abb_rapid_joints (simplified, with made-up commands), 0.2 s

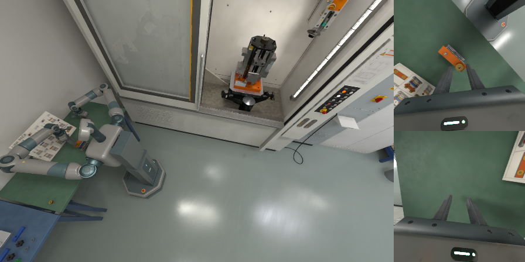R joints 101 53 -106 107 -86 82 -36, 581 -318 78, 0 0 -100, 100 -1 0, 46. L joints 113 14 -105 109 -71 75 -41, 503 -16 161, 0 0 -100, -76 64 0, 43. Torso joints 686. Base. Camera -731 395 1460, 5 -52 -85, -98 -18 5
T_ROB_R: MoveAbsJ [100.9,53.0,-105.5,107.1,-85.7,81.6,-36.3], v10, fine, tool0;
T_ROB_R: g_MoveTo 46.3;
T_ROB_L: MoveAbsJ [113.3,13.8,-105.2,108.6,-71.1,74.8,-40.9], v10, fine, tool0;
T_ROB_L: g_MoveTo 43.2;
Set_torso [686.0];
Set_base [0.0,0.0,0.0];

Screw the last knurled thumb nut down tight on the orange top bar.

T_ROB_L: MoveAbsJ [114.4,13.8,-106.1,108.6,-70.0,73.9,-28.5], v30, fine, tool0;
